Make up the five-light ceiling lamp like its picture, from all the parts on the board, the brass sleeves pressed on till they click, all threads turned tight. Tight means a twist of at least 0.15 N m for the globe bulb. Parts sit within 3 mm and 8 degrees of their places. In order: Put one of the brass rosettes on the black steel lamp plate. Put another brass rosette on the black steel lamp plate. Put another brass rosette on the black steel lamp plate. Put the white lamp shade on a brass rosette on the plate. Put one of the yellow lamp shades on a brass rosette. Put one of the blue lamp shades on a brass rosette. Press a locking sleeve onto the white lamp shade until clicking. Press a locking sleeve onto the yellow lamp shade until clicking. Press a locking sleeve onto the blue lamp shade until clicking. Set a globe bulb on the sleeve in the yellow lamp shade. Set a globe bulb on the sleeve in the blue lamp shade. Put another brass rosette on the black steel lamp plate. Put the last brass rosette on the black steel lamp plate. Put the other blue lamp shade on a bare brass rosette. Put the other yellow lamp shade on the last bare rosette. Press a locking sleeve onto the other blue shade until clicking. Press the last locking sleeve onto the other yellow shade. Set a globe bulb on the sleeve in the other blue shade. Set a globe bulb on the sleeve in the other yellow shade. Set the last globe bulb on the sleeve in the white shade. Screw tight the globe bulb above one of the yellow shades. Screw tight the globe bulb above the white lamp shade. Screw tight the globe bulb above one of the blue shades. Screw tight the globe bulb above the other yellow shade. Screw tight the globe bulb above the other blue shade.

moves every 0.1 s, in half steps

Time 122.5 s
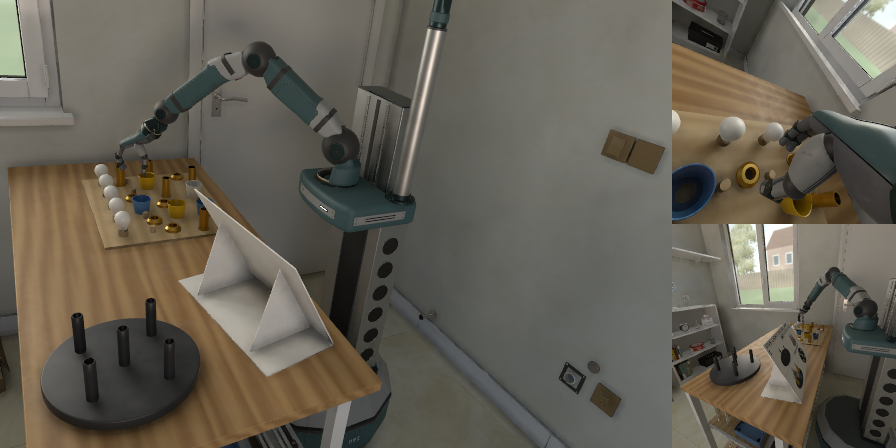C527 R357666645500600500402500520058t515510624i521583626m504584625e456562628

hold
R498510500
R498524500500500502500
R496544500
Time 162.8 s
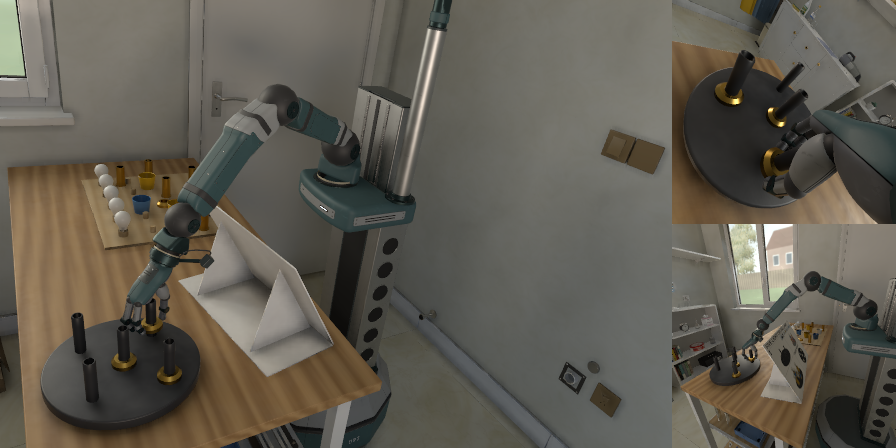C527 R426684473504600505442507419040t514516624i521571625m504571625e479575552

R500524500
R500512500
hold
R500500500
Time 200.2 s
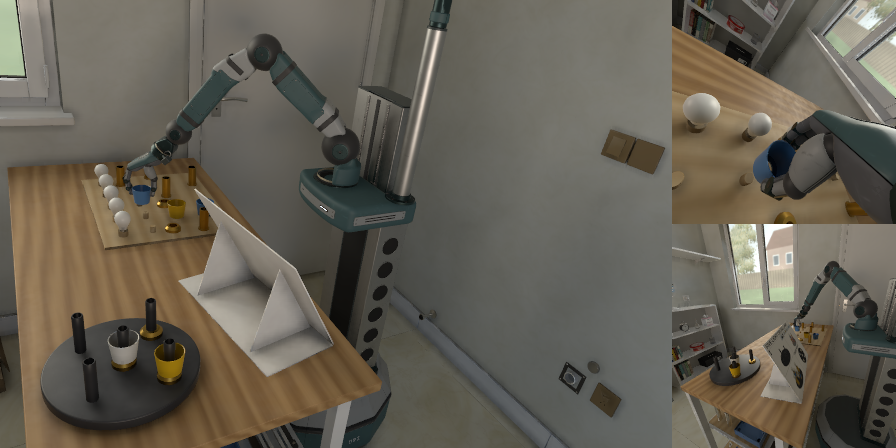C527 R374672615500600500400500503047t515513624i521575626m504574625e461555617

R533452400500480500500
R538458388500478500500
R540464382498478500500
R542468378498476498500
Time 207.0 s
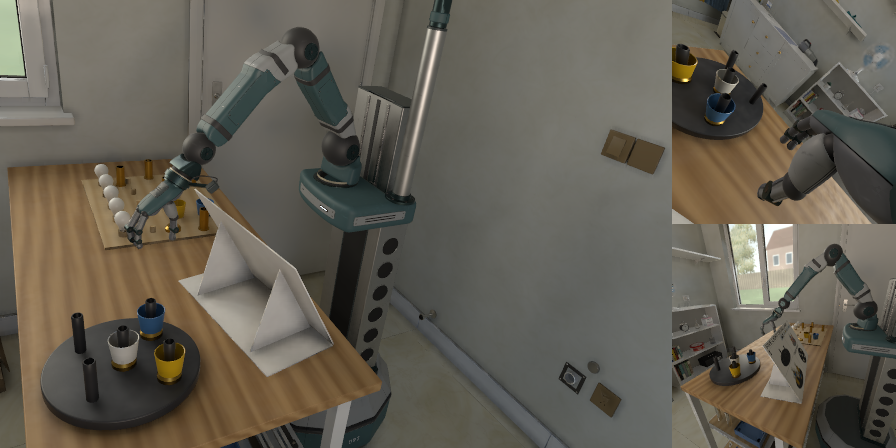C527 R416653518499600499424499436067t515506625i521588626m504588626e486544581

R473496633502524498500
R475498633502524500500
R477498635502526500500
R477500635502526500500
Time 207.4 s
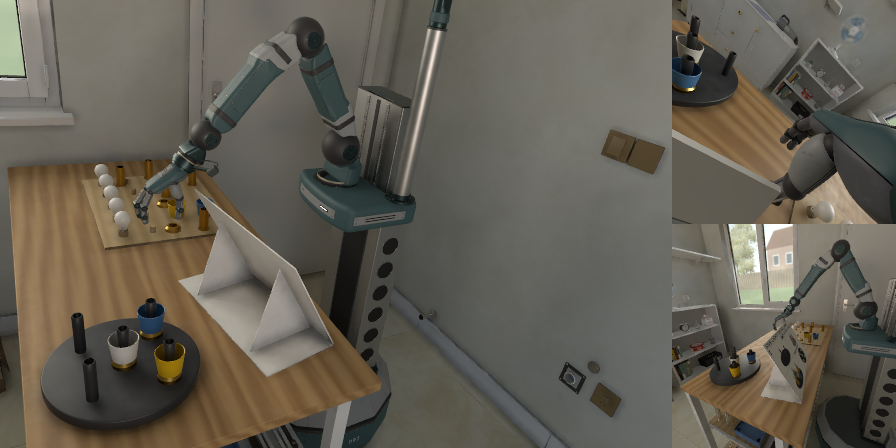C527 R412653545499600499413499451067t515506625i521588626m504588626e489539593

R477502635502528498500
R477504637502528498500
R479506639502530500500
R481508637500530500500
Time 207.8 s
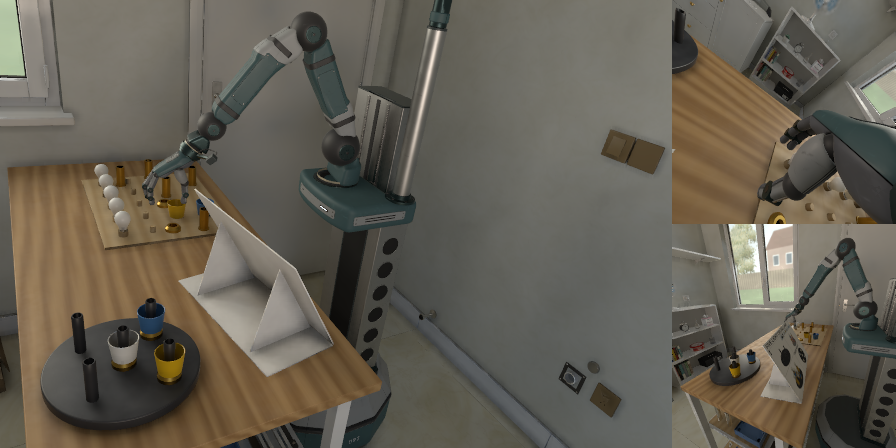C527 R408654572500600499405500470067t515506625i521588626m504588626e490536602

R481506637502532500500
R481508639502532500500
R483510639502532500500
R483510639502532500500
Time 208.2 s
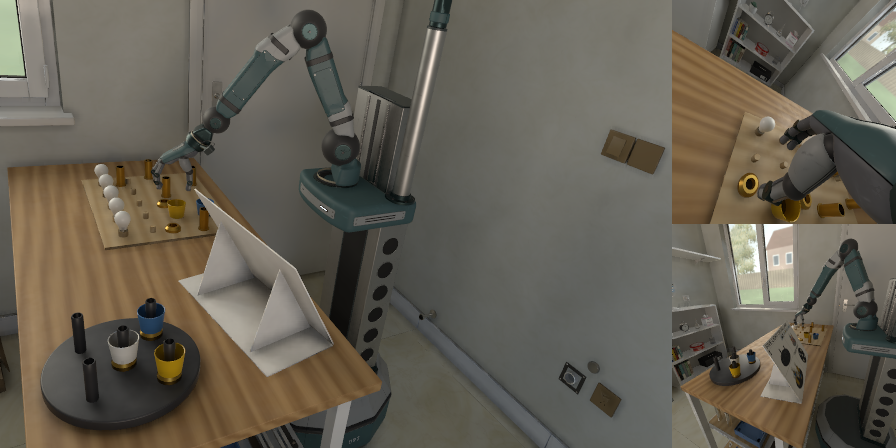C527 R404655600500600499400500493067t515506625i521588626m504588626e489535610

R485510641502532500500
R485512641502530500500
R485512639502530500500
R487512640502530500500
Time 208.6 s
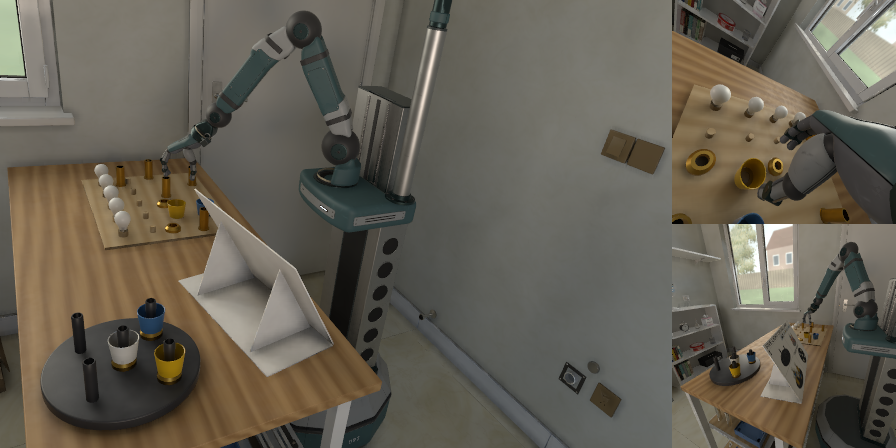C527 R401658627500600499401500515067t515506625i521588626m504588626e486537618

R489512640502530500500
R489514642502528500500
R489516640502528500500
R489516638502526500500
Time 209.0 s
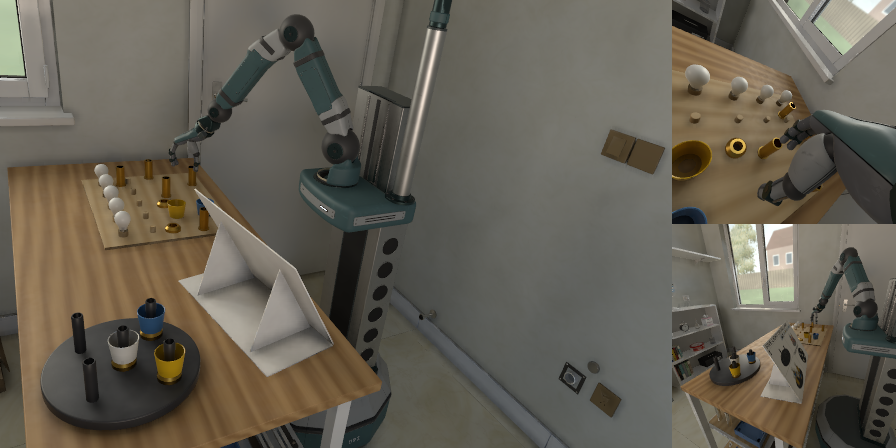C527 R398660655500600499406500535067t515506625i521588626m504588626e481541628

R491516636502524500500
R491516630502522500500
R492518620502520500500
R494520608502518500500
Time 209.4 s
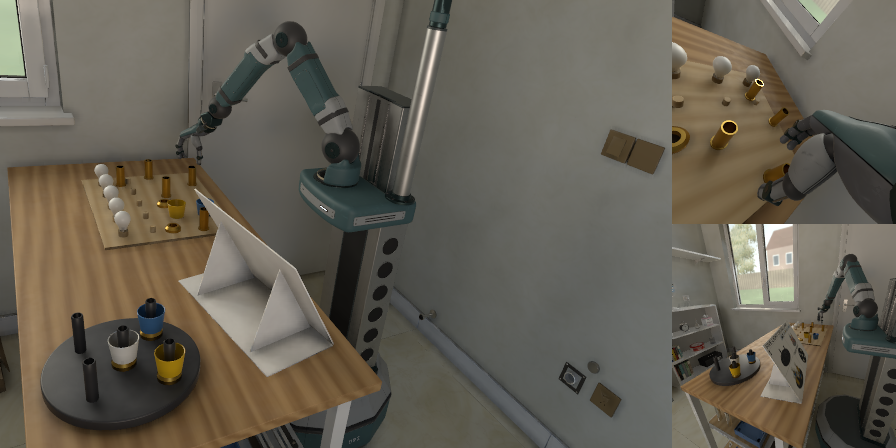C527 R395664680500600499413500549067t515506625i521588626m504588626e476547639

R495518594502514500500
R497518568502510500500
R498516542500506500500
R499510520
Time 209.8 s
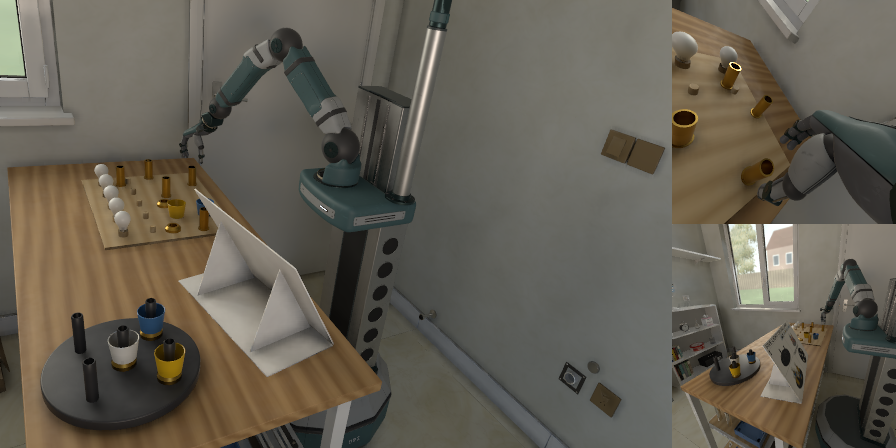C527 R394667692500600499416501555067t515506625i521588626m504588626e473552646

hold
hold
hold
R500510502502500502500t500511500i500490500m500488500
R498524502
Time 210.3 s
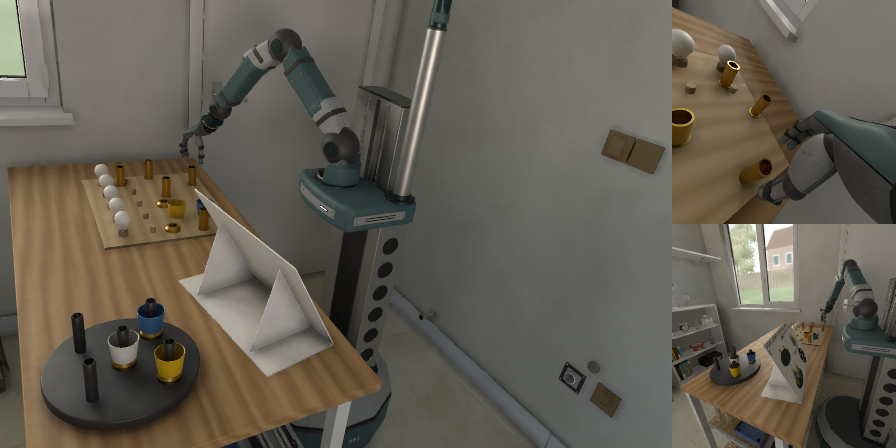C527 R394668693500600500416500555063t515508625i521586626m504585626e473553647

R498540500t500510500i500490500m500493500
R498548500500498500500t500502500m500496500
R500542500t500502500
R500528500t500502499i500497499m500497499
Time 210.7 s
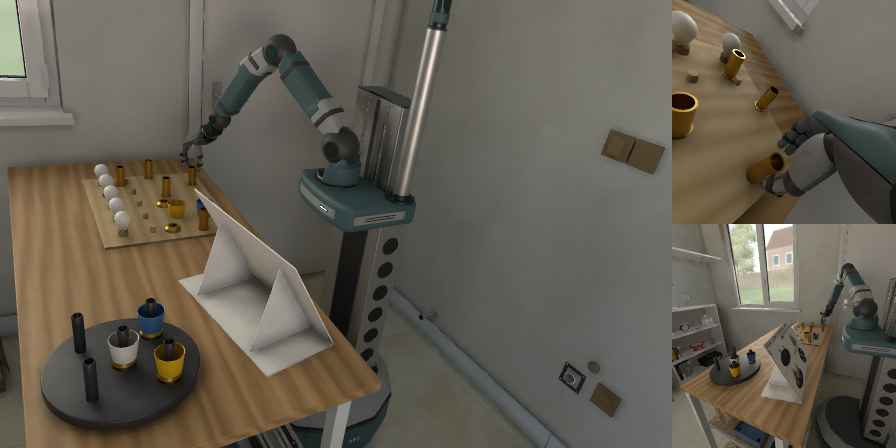C527 R394677693500600500416500554045t516517625i521576626m504576626e469558649

R500514500i500499500m500500499
R500504500
R500500500500500500500i500501500m500501500
hold
R500500500t499504501i500494500m500496501
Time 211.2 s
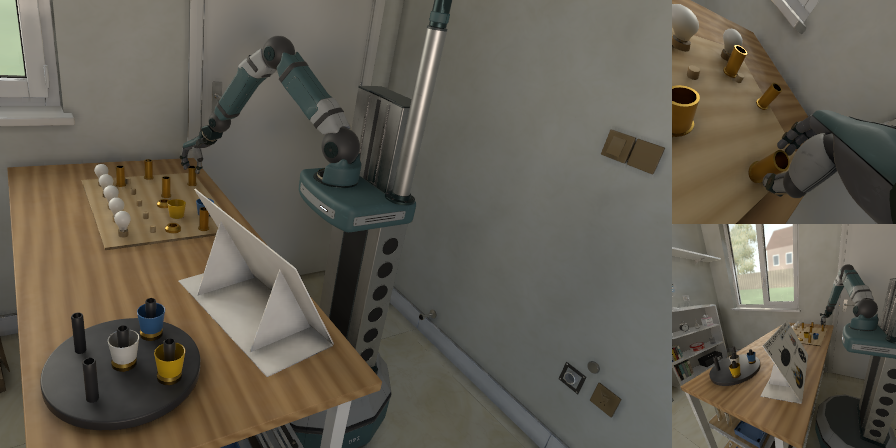C527 R394679693500600500416500554042t516519624i521575625m504576625e468559650

Ri500495500m500496500
Rt500504500i500495500m500495500
Rt500505500i500494500m500495500
Rt500505500m500495500
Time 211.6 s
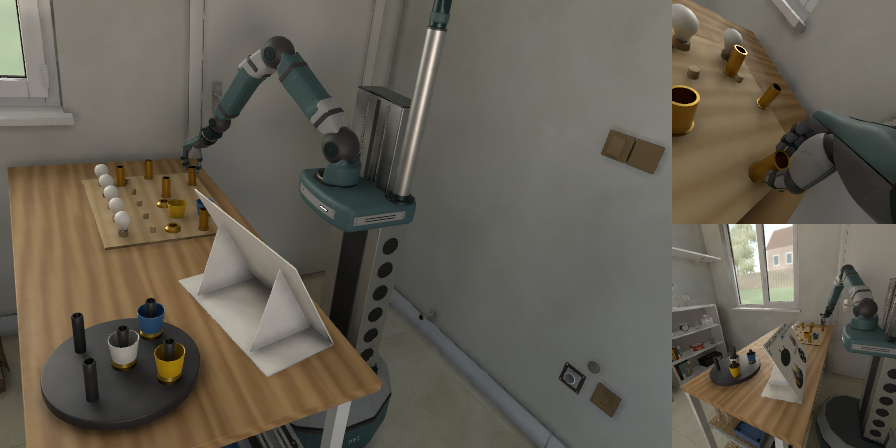C527 R394679693500600500416500554029t515524624i521568626m504569625e468559650

Ri500494500m500495500
Rt500505500i500494500m500495500
Rt500500499i500499500m500495500
Rm500495500
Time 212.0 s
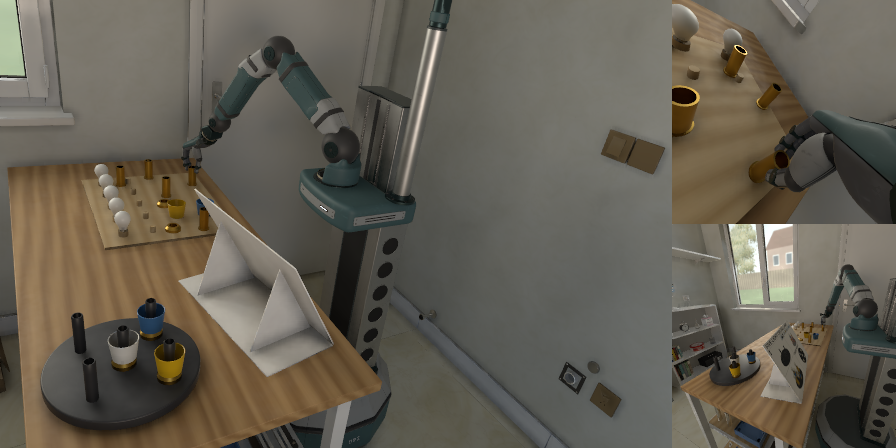C527 R394679693500600500416500554024t515525625i522565626m504563625e468559650

Rm500495500
Rt500504500i499496499m500500499
Rt501510499i499492498m500499499
Rt501512498i499492498
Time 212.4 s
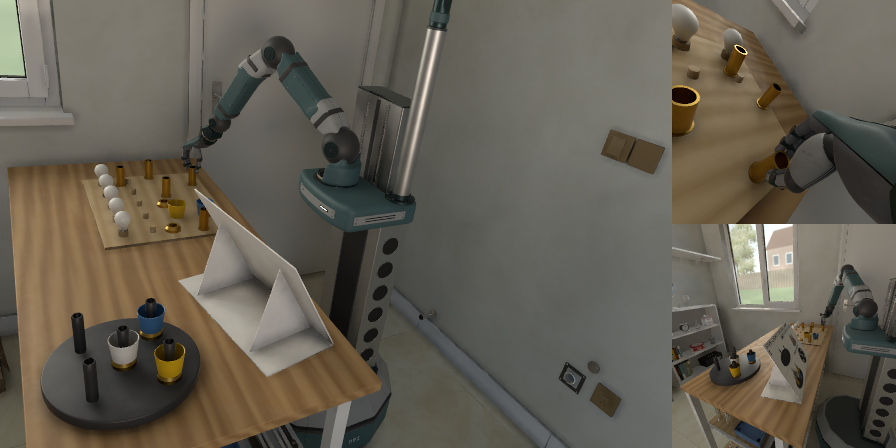C527 R394679693500600500416500554023t515526625i521564626m504563625e468559650

Rm500498499
R500498500t501511497i500492498m500497499
R500486498
R500472494i500491498
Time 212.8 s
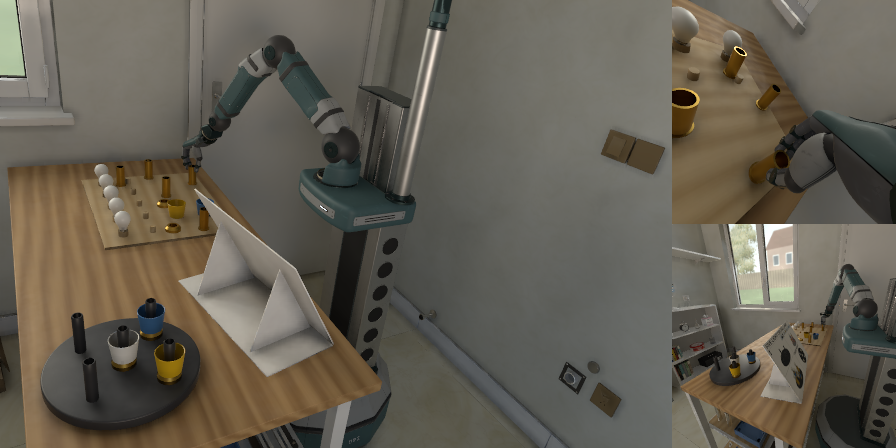C527 R394677693500600500416500554022t515526624i521564626m504562625e468558649

R506460468500496500500t501511498
R511456436500490500500
R513458411500486500500i499491497
R513466395500484500500t501513497i499490497m500496499
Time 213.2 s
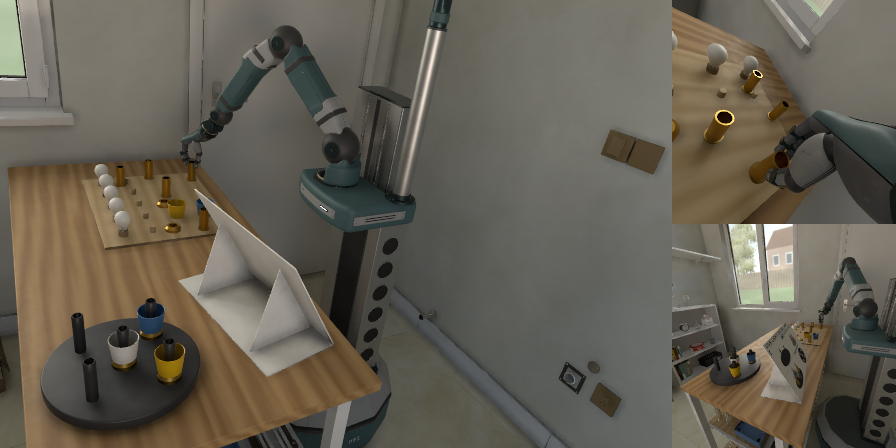C527 R396668678499600501412499547022t515526625i521564626m504562625e473550642

R514472383500480500500t501514496
R515474373500478498500
R515476367498476498500i500490497
R515478365498474498500
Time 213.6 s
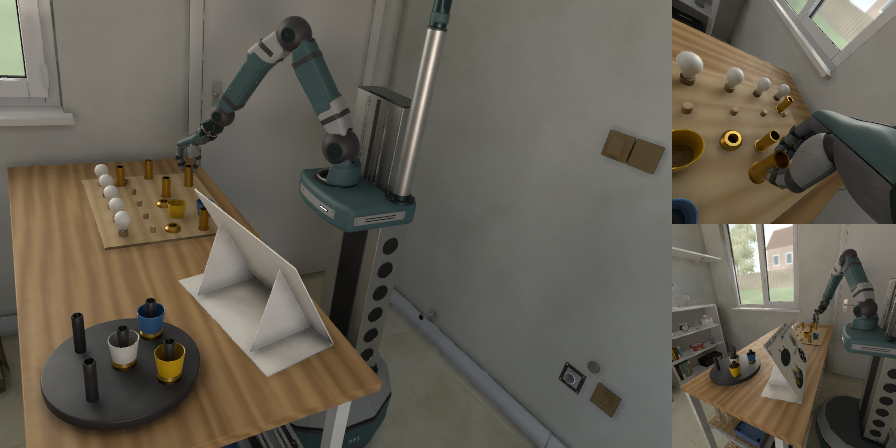C527 R400663652499600501405499532021t515526624i521564626m504562625e480542630

R513480362500472500500
R513482360500470500500
R511482360498470500500
R511482358498470500500
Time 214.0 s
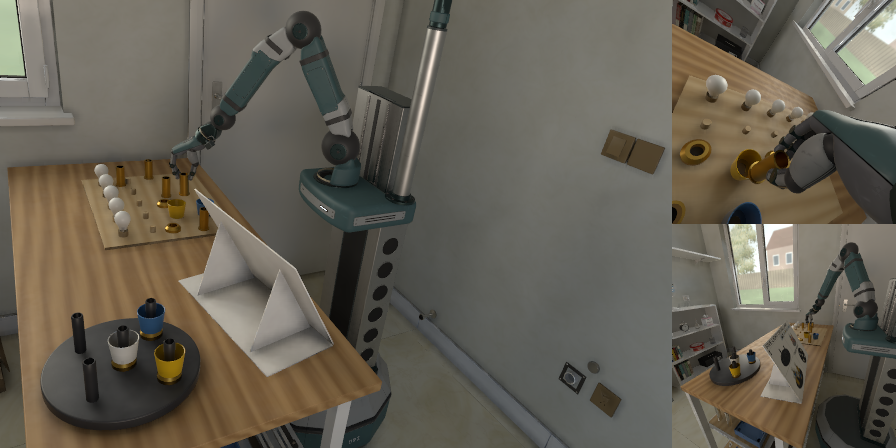C527 R404659624499600501401499511021t515527624i522564626m504562625e486537619

R511484358498468498500
R513484358498468498500
R513484356498468500500
R513486356498468500500
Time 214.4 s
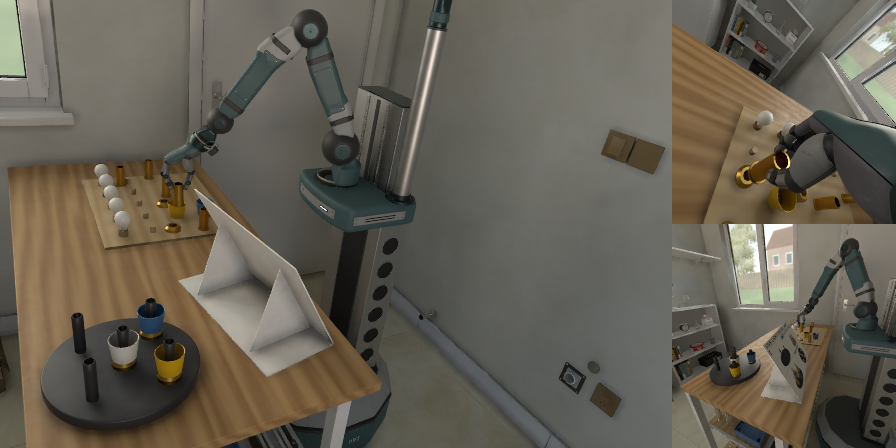C527 R407656596499600501401499487021t514527624i522564626m504562625e490535611

R511486356498468500500
R511486356498468500500
R513486356498468500500
R513486355498468500500
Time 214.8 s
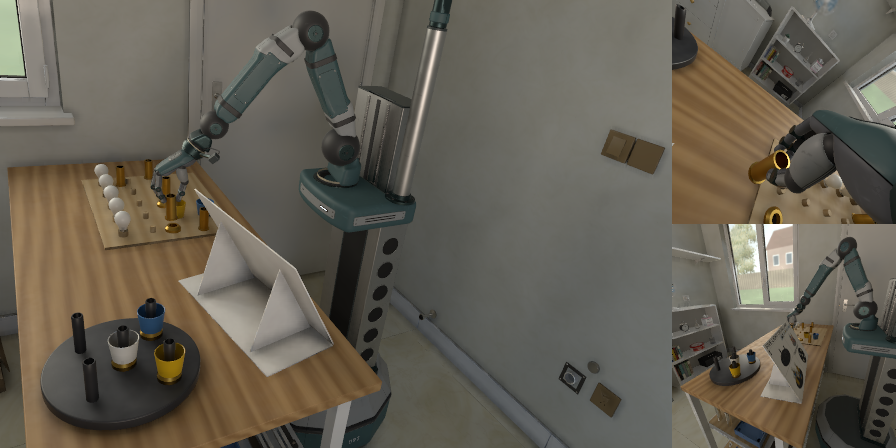C527 R409653568499600501407500464021t514527624i522564626m504562625e491535603

R515486357498470500500
R515488357498472498500
R513486356498472500500
R513488356498474500500
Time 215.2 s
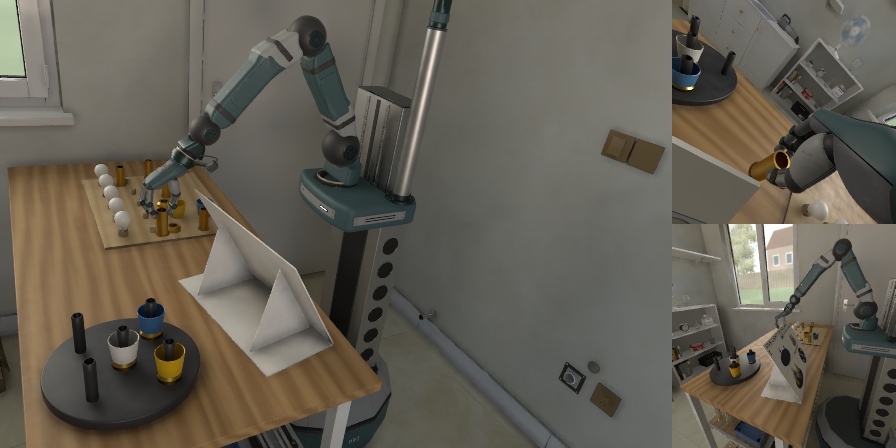C527 R412650539499600501416500446021t514527624i522564626m504562625e490538594

R515488359498474500500
R515488359498476500500
R515488359498478500500
R515488359498478500500
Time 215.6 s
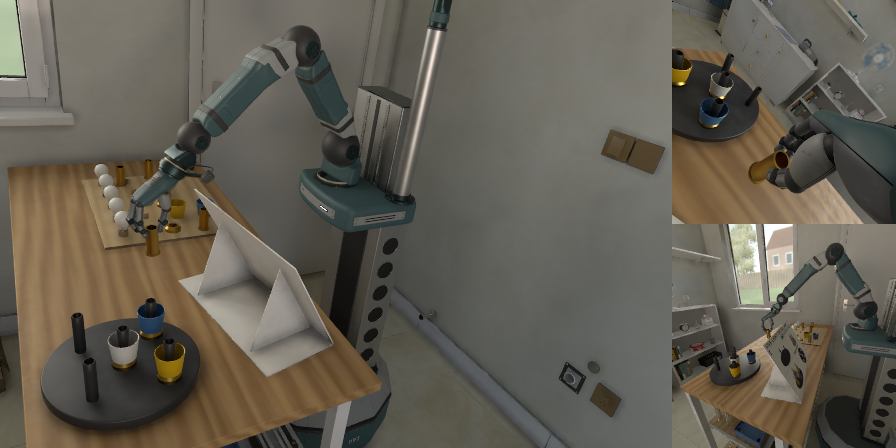C527 R415647510500600501427500432021t514527624i522564626m504562625e487543583

R515488361498480500500
R515488361498482500500
R515490363498482500500
R515490365498484500500
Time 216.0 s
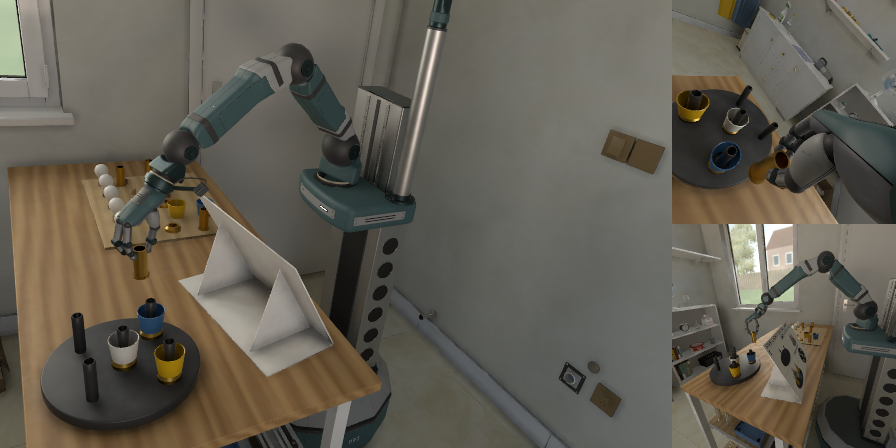C527 R418645482500600501437501423021t514527624i522564626m504562625e484552569

R515492371498486500500
R512494378498486500500
R512496390498488500500
R511500402498490500500
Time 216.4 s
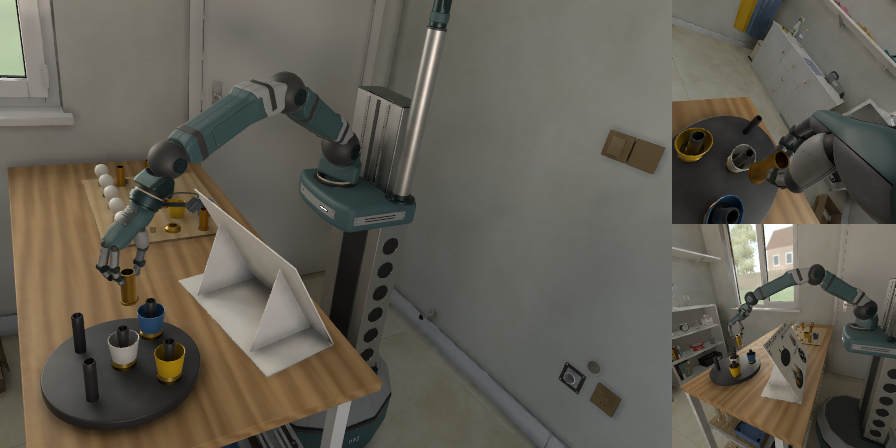C527 R420644458500600501444501417021t514527624i522564626m504562625e482567556

R508504430
R504508458498496502500
R503506482
R502502494
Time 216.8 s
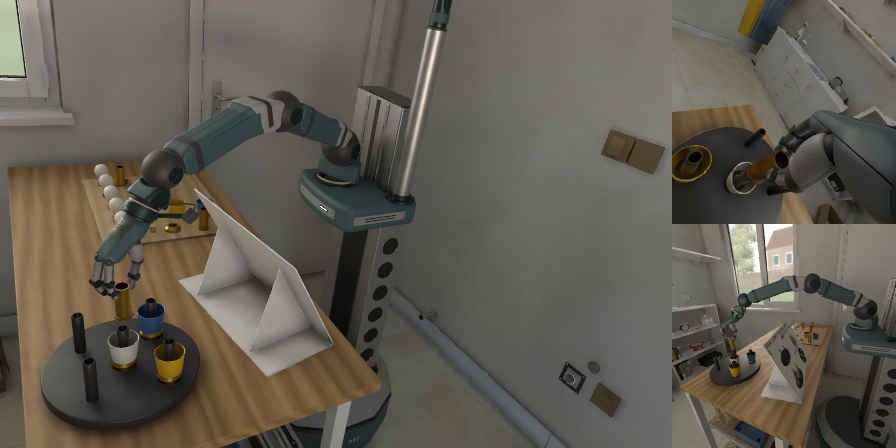C527 R421645450500600500446500416021t514527624i522564626m504562625e481577549

hold
hold
R498510498
R496522496t503514497i499489496m501496498
R494532496500502500500
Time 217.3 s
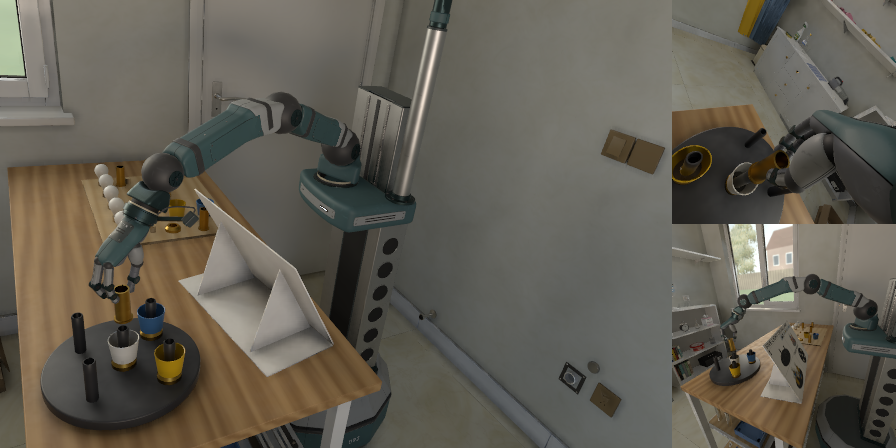C527 R421647449500600500446500416021t515526624i522564626m504562625e481578549

R496534498
R498532500
R500532500500500500500
R500542500
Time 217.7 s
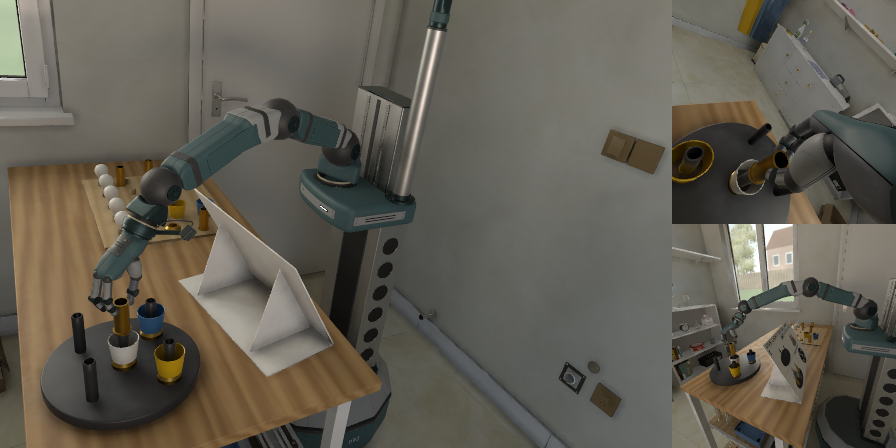C527 R421654449500600500446500416021t516526625i522563625m505561625e480582548

R500556500
R500560500
R500554500
R502542502
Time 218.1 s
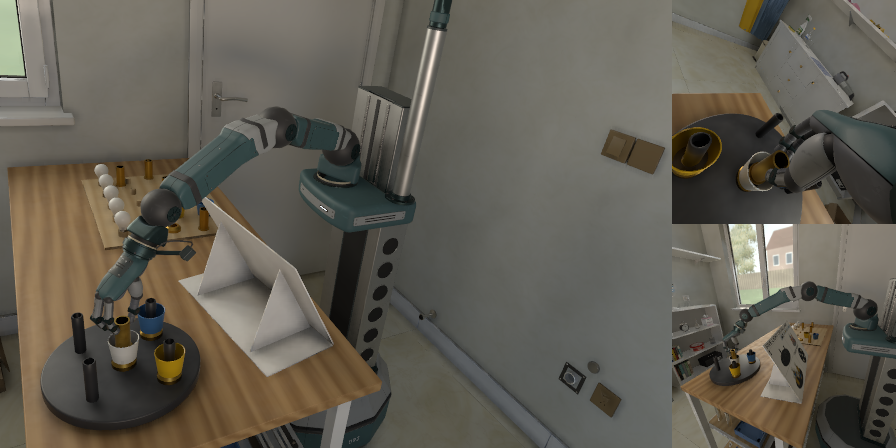C527 R421666449500600500446500416021t515526625i522563625m505561625e479587546

R502526500
R500514500
hold
hold
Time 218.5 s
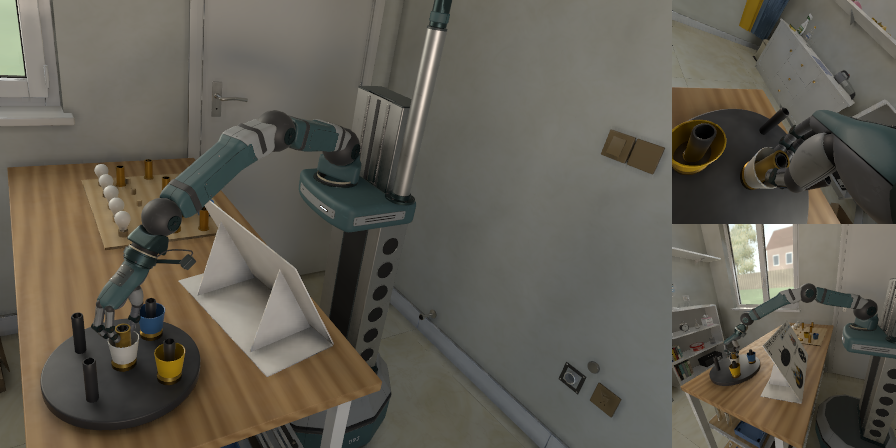C527 R421670449500600500446500416021t515526625i522563625m505561625e479588546

hold
Rt502525492i498484495m500494498
Rt504538484i498475490m500490496
Rt505542481i498472488m500488495
R500502500t505542481i500471487m501487495
hold
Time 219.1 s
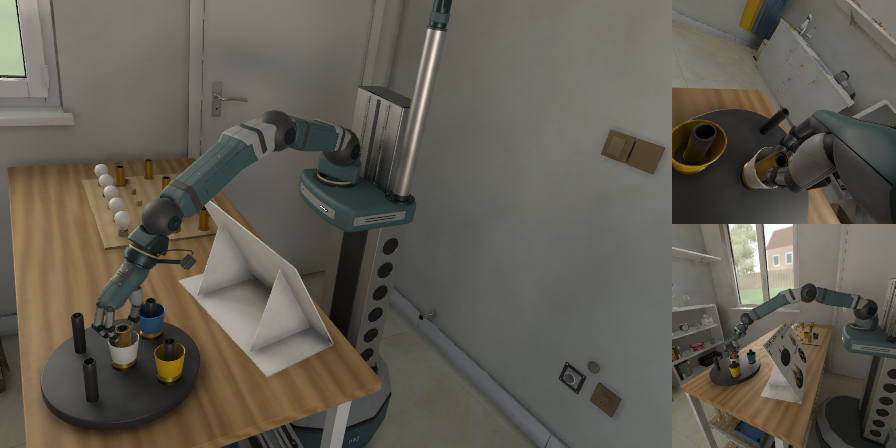C527 R421670449500600500446500416019t515527624i522562626m504561625e479588546

R500504500t505542480
R500512500m500487494
R500520500
R500528500
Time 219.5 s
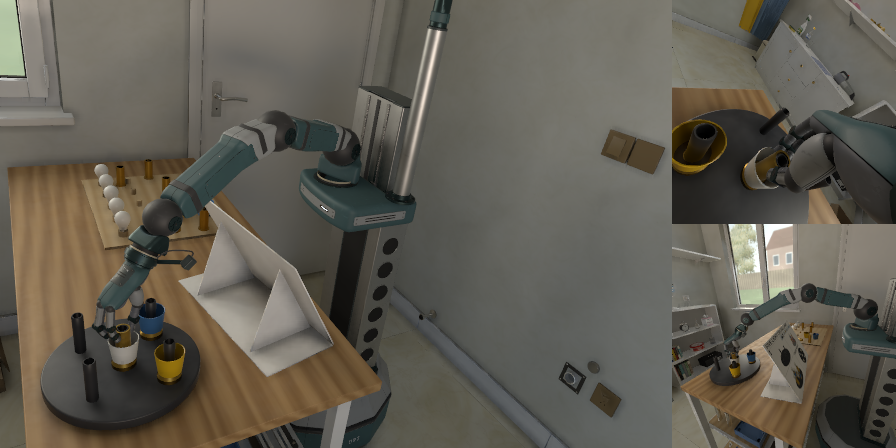C527 R421670449500600499446499416019t514527624i521562625m504561625e479589546

R500536500
R500536500
hold
hold
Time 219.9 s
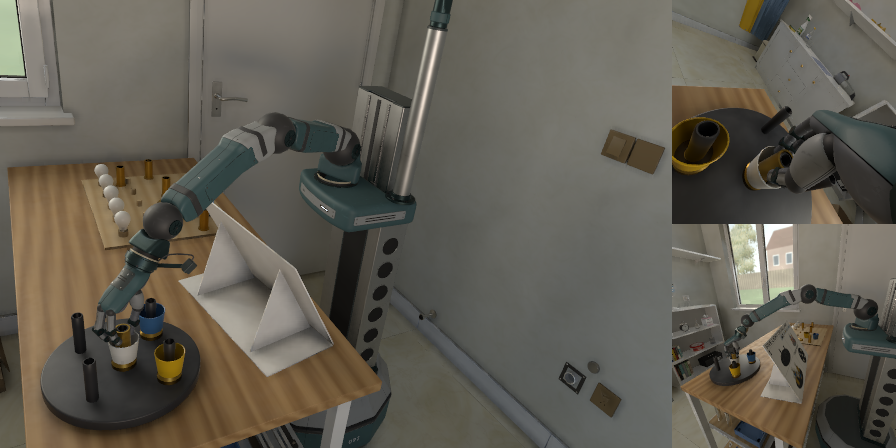C527 R421672449499600499446499416019t513527624i521561625m504561625e478590545

hold
R500514502t505533488i498480492m501490496
R500506502t501512497i499493498m500497499
R500498502t500499500i500501500m500501500
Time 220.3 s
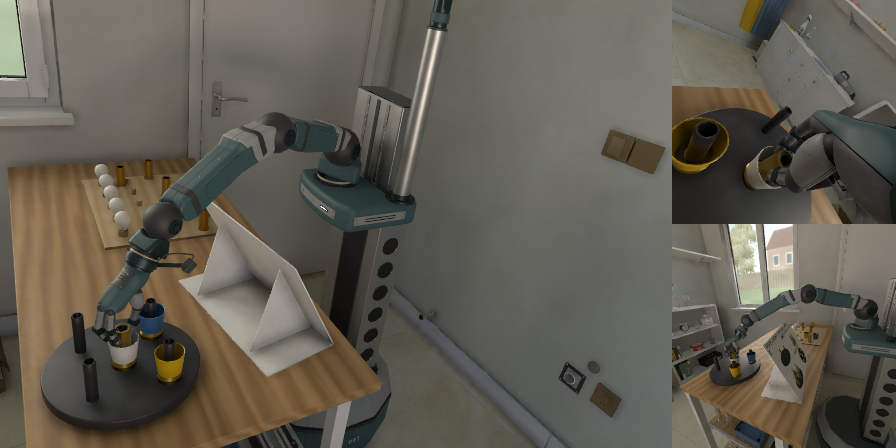C527 R421671449500600499446499416020t513526624i520561625m504561625e479589545

R502490502t500497500i501503500m500503500
R502490500t500495500i501504500m500505500
R500492500t501493500i500510500m500511500
Rt502496500m501509500
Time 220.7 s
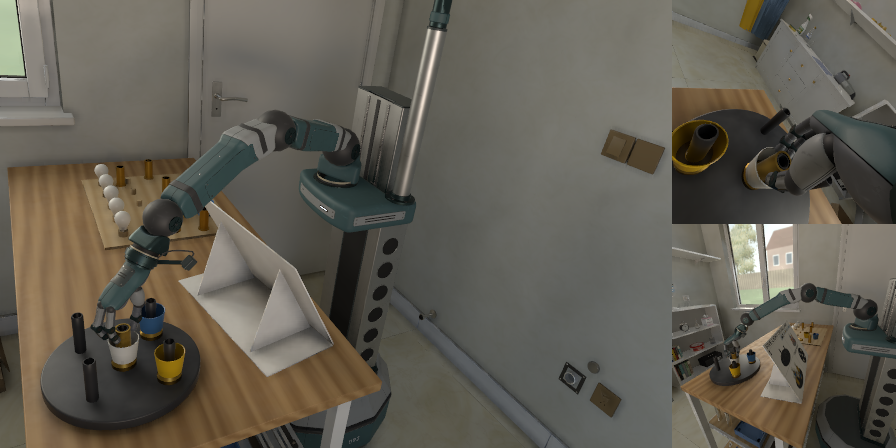C527 R421670449500600500446500416031t513521625i522567626m503567625e479588546

Rt502499500i500506500
Rt501502500i500501500
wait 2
Rt500506500i500494500m500496501
hold
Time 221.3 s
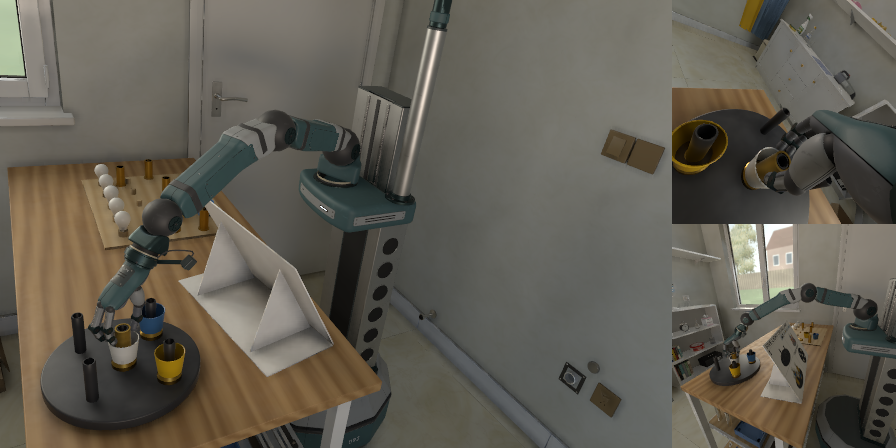C527 R421670449500600500446500416035t515522625i521571626m504572625e479588546

Rt500506500i500494500m500495500
Rt500505500i500494500m500494500
R500500500t500499500i500494500m500494500
Ri500496500m500495500
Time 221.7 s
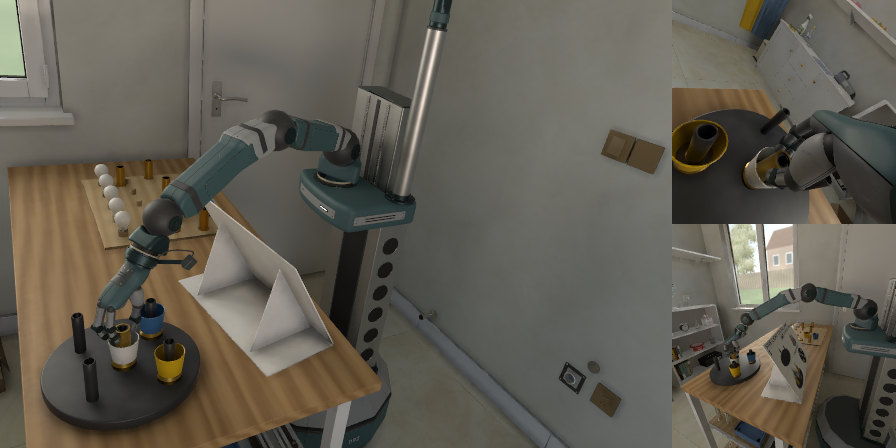C527 R421670449500600500446500416024t515526625i522564626m504565626e479588546

Ri500499499m500494499
Rm500494499
Rt500505499i499496499m500499499
Rt500510498i499493499m500499499
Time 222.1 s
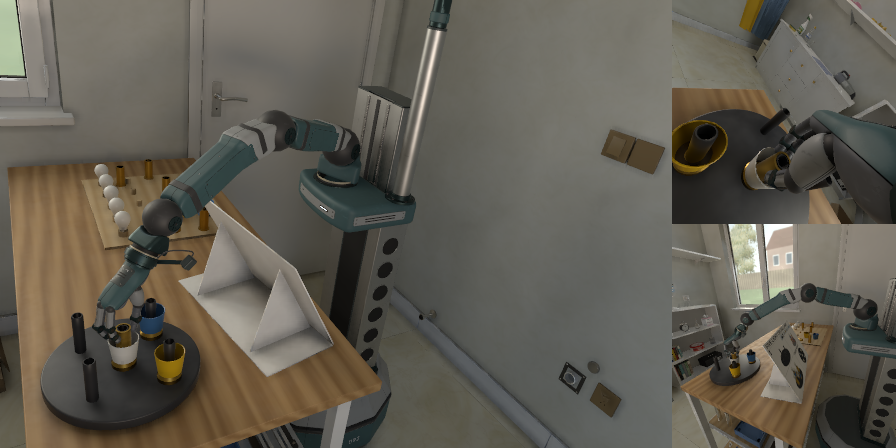C527 R421670449500600500446500416024t515524625i521563625m504562626e479588546

Rt500513497i499492498m500498498
Rt501511498m500497499
hold
hold
R500496500
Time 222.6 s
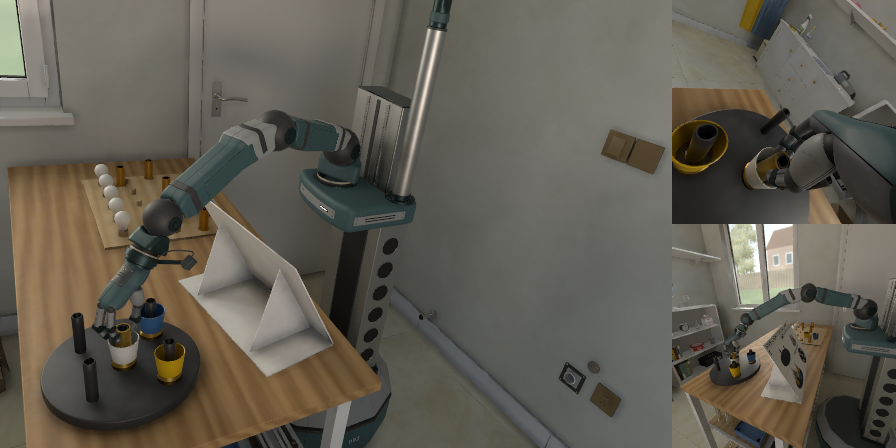C527 R421670449500600500446500416022t515525625i521562625m504562625e479588546

R500490500
R500488500
hold
hold
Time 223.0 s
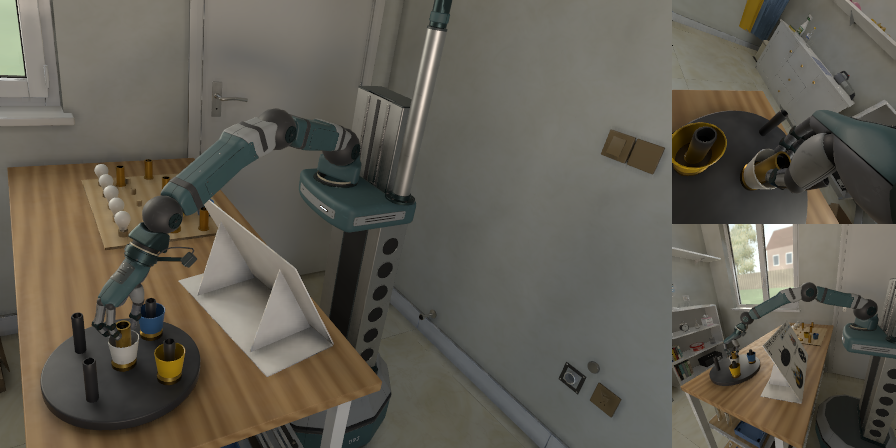C527 R421668449500600500446500416022t515525625i521562625m504562625e479587546

hold
R500504502
R500506502
R500508500
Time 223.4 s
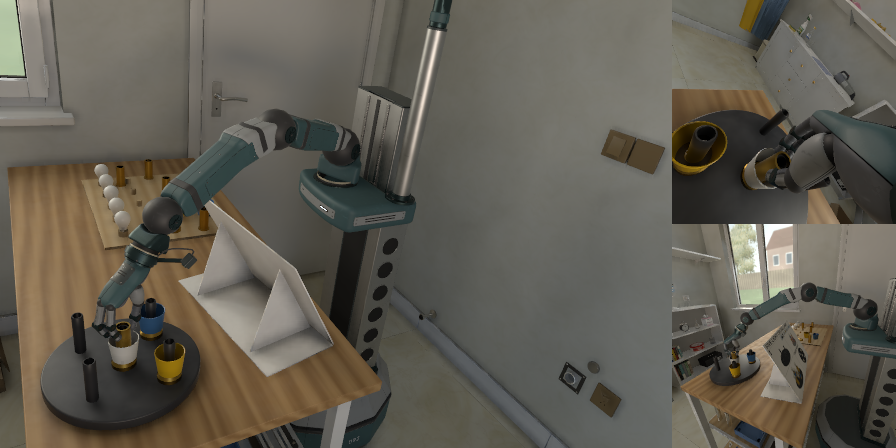C527 R421669449500600500446500416022t515525625i521562625m504562625e479587546

R500508500
hold
hold
Rt500508498i500494498
Rt500503500i500498500m500499500
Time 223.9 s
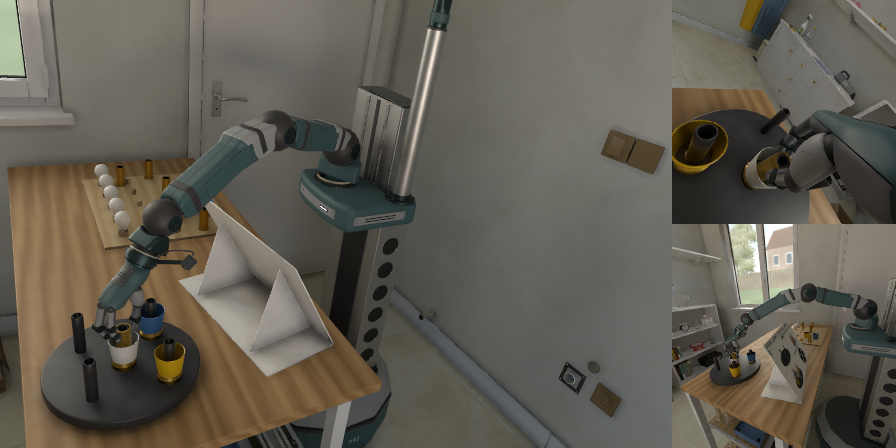C527 R421670449500600500446500416022t515525625i521562625m504562625e479588546

Rt500499500i500501500m500501500
Rt500497500i500503500m500503500
Rt500495500i500505500m500505500
hold
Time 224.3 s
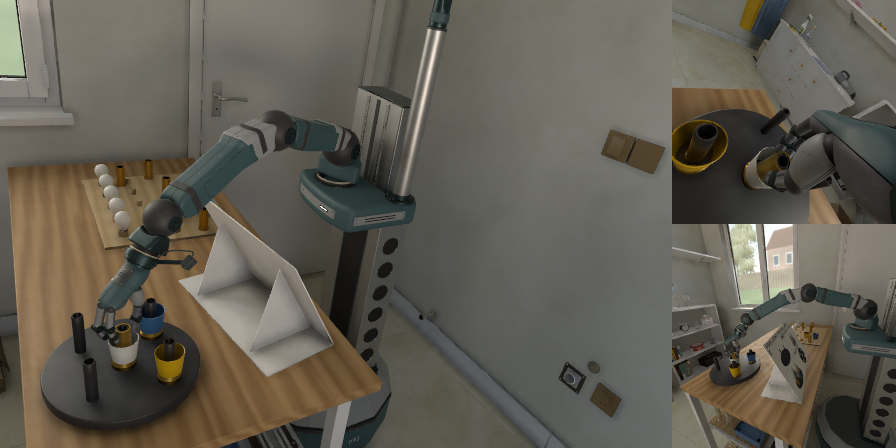C527 R421670449500600500446500416030t515521625i521566626m504566626e479588546

Rt500499500i500505500m500505500
Rt500502500
R500498500t500503500m500502500
R500488500
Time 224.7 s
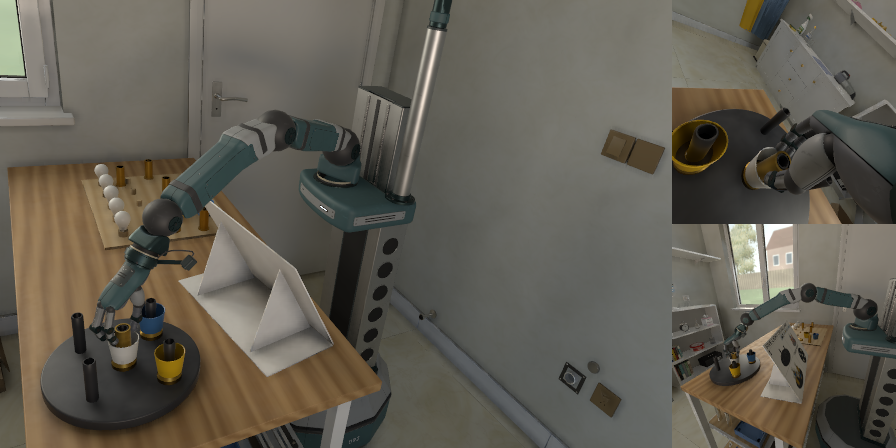C527 R421670449500600500446500416033t515522625i521570626m504570626e479588546

R500476500
R500470500
R500472500
R500482500
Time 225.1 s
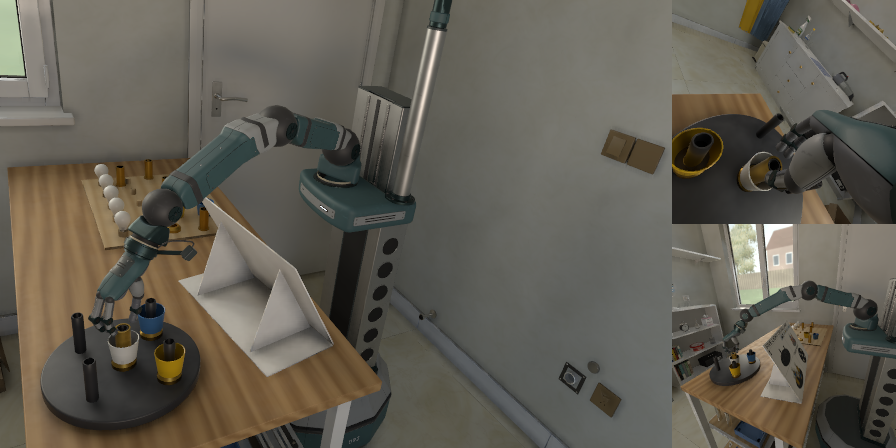C527 R421664449500600500446500416032t515523625i521570626m504570626e479585546

hold
hold
hold
Rt500507500i500494500m500494500
hold
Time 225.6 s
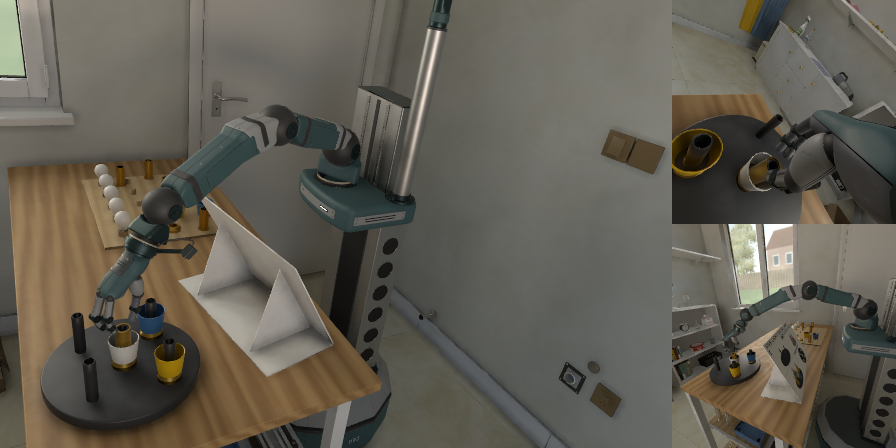C527 R421664449500600500446500416026t515526625i521567626m504567626e479585546

Rt500507500i500494500m500494500
Rt500502500i500498500m500499500
Rt501505498i500496499m500498499
Rt500501500i500499500m500499500
R500504500t500505498i500496499m500498499
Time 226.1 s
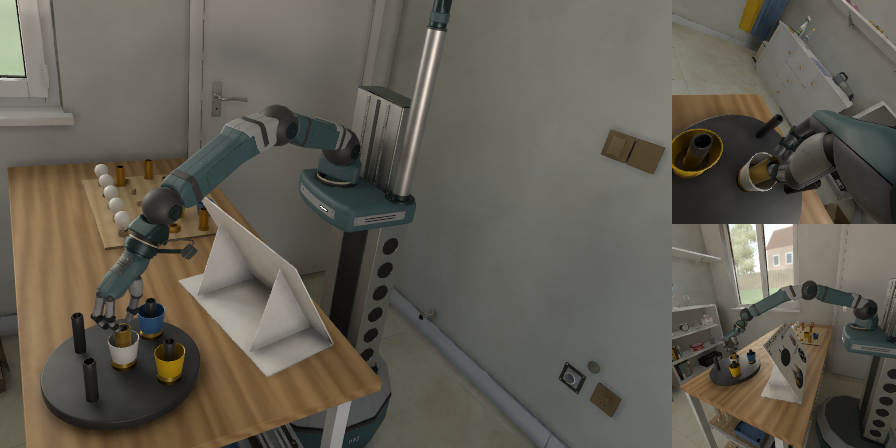C527 R421664449500600500446500416015t515532624i521562625m504563625e479585546

R500510500t501509498i500494498m500497499
R500516502t501512496i499492497m500496498
R500520502
R500526502
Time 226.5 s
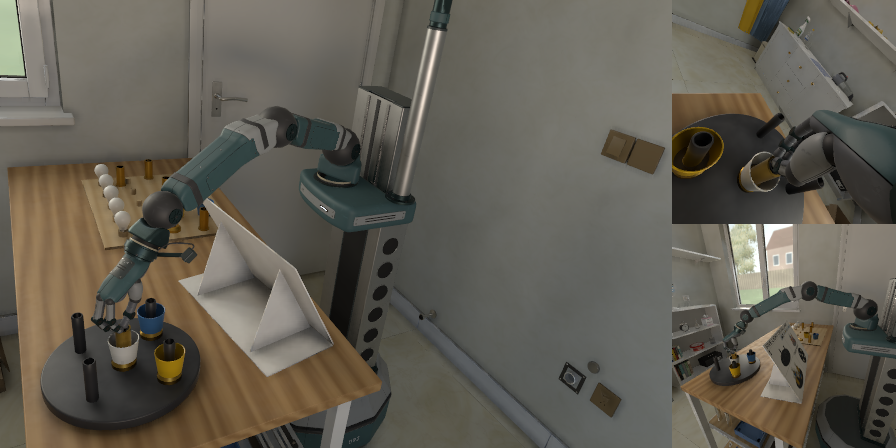C527 R421666449500600499446499416000t516543621i520555623m504559624e479586546

R500534502t500502500i500498500
R502528504t500498501i500501501m500500501
R502510506t499493503i501506503m500502502
R502496506t499490503i501507504
